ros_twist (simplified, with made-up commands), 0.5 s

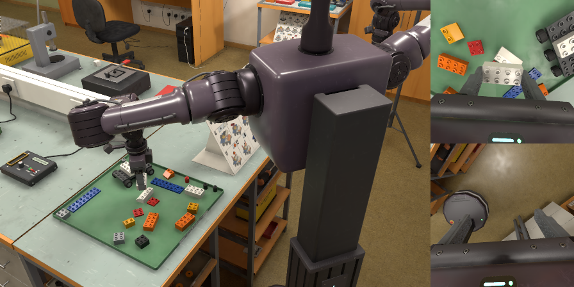R 389 -474 303, 0 0 -100, 0 -100 0, 110. L 362 411 95, 0 0 -100, 98 -21 0, 62. Base. Camera -724 498 970, 78 -25 -57, -32 -95 -3

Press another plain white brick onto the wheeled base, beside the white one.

right_twist: {linear: {x: 0.000, y: 0.000, z: 0.000}, angular: {x: 0.00, y: 0.00, z: 0.00}}
right_gripper: {position: 0.110}
left_twist: {linear: {x: 0.235, y: 0.004, z: 0.005}, angular: {x: -0.01, y: 0.00, z: 1.01}}
left_gripper: {position: 0.052}
cmd_vel: {linear: {x: 0.000, y: 0.000}, angular: {z: 0.000}}
